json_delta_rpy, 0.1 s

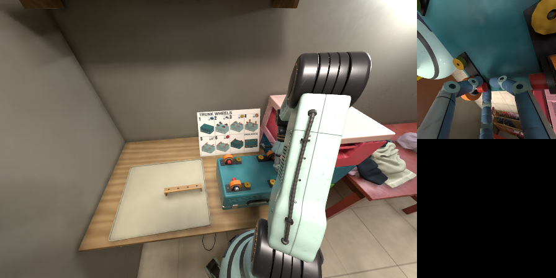R 127 -339 192, -41 24 -88, -7 -97 -24, 16, tips 0 -16 147, 13 8 146, -15 9 148. Base. Camera 38 160 757, 58 -44 -69, -60 -80 0

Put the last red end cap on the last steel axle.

{"arm": {"position": {"x": -0.7, "y": 0.4, "z": 0.0}, "grip": 0.01}}
